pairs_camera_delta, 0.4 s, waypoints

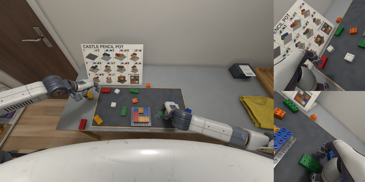R 183 139 676, 0 53 85, 4 -85 53, 47, tips 15 16 124, 24 78 125, 6 78 125, -10 40 66, -21 39 60. L -268 18 644, 0 53 85, -55 70 -45, 54, tips 15 -12 125, 24 -81 126, 7 -82 125, -10 -40 66, -21 -39 59. Base. Head -1 58. Camera 696, 0 -53 -85

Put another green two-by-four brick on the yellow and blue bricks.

R: position x=-1 y=+10 z=+16 rotation rx=-0.3 ry=+0.0 rz=+0.0 grip=-12 thumb thumb_x=+0 thumb_y=+5 thumb_z=+0 index index_x=+0 index_y=-8 index_z=+0 middle middle_x=+0 middle_y=-8 middle_z=+0 ring ring_x=+0 ring_y=+0 ring_z=+0 little little_x=+0 little_y=+0 little_z=+0 | L: position x=+0 y=+0 z=+0 grip=+1 thumb thumb_x=+0 thumb_y=+0 thumb_z=+0 index index_x=+0 index_y=+0 index_z=+0 middle middle_x=+0 middle_y=+0 middle_z=+1 ring ring_x=+0 ring_y=+0 ring_z=+0 little little_x=+0 little_y=+0 little_z=+0
